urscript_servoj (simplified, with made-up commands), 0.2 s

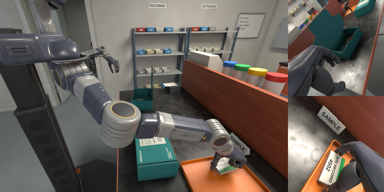R joints 71 76 -100 46 94 -37 -12, 548 -602 840, 0 0 -100, 96 -27 0, 95, tips 15 -8 124, 24 101 125, 6 103 125, -10 40 66, -22 39 59. L joints 86 79 -77 76 127 -88 -77, 422 392 1024, 10 -24 -97, -37 89 -26, 46, tips 15 -16 124, 24 -77 126, 6 -77 125, -10 -41 66, -21 -39 59. Torso joints 580. Base. Camera 85 -755 1337, 44 79 -44, 87 -49 -2
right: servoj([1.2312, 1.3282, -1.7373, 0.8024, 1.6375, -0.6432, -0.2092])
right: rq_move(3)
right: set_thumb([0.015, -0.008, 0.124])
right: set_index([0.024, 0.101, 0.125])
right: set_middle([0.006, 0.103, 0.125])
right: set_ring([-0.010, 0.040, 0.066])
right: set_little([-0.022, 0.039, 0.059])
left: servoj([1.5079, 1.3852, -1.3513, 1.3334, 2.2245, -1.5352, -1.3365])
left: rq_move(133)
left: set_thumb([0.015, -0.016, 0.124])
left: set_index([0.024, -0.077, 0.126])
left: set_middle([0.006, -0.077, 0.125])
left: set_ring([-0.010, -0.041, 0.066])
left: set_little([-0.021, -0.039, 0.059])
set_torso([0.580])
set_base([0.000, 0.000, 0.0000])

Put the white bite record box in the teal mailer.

right: rq_move(29)
right: set_thumb([0.015, -0.001, 0.124])
right: set_index([0.024, 0.096, 0.126])
right: set_middle([0.007, 0.099, 0.125])
right: set_little([-0.021, 0.039, 0.059])
left: set_thumb([0.015, -0.017, 0.124])
left: set_ring([-0.010, -0.041, 0.065])
